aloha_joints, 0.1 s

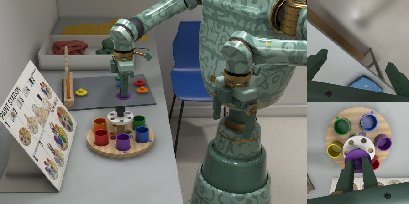R joints 63 18 -59 91 111 -139 131, 481 -91 199, 1 -1 -100, 32 95 0, 16. L joints 96 73 -92 113 125 -109 75, 410 370 272, 1 0 -100, 0 100 0, 110. Torso joints 397. Base. Camera 1136 1109 843, -49 -75 -45, -84 54 1
[1.680, 1.274, -1.598, 1.967, 2.185, -1.898, 1.302, 1.00, 1.100, 0.319, -1.026, 1.588, 1.946, -2.421, 2.279, 0.15, 0.397, 0.000, 0.000, 0.000]

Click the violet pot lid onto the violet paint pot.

[1.679, 1.275, -1.598, 1.966, 2.184, -1.896, 1.300, 1.00, 1.129, 0.137, -1.003, 1.354, 1.813, -2.365, 2.215, 0.08, 0.397, 0.000, 0.000, 0.000]
